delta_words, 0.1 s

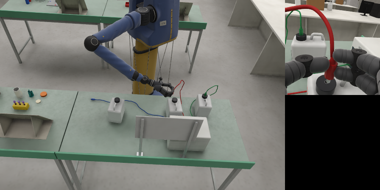R 325 1311 1291, 93 20 -30, -29 -9 -95, 5, tips 0 -16 158, 15 10 160, -15 13 160. Base. Camera 1577, 4 73 69, 100 -5 0

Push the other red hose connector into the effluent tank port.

R right 26 down 20 near 9 tipnear 1 cw 1 tipright 5 close 5t500520487i500484490m500483490 B500500500
